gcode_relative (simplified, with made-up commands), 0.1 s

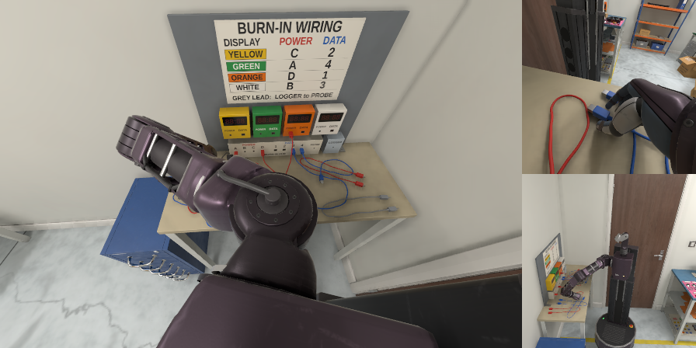R 230 -375 14, -53 -7 -84, -13 99 0, 15, tips 12 20 105, 13 59 105, 6 36 62, -8 34 55, -18 33 50. Base. Head -78 52. Camera 66 -77 604, 13 -60 -79, -98 -21 0

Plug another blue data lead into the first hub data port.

G91 G1 X-0.1 Y0.1 Z-0.6 A0.0 B0.0 C0.0 S14.7
